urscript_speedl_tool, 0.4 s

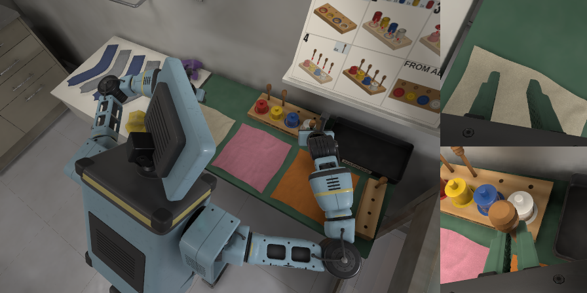R 217 873 555, 7 67 74, 100 0 -9, 9. L -229 915 796, 15 90 40, 93 0 -35, 34. Base. Camera 1813, -13 85 50, 99 15 0

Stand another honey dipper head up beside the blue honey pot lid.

speedl(in_tool([0.095, -0.039, 0.107, 0.15, -0.01, -0.14]), a=5) # right
rq_move(243) # right
speedl(in_tool([0.000, 0.000, 0.000, 0.00, 0.00, 0.00]), a=5) # left
rq_move(175) # left
set_base([0.000, 0.000, 0.000])
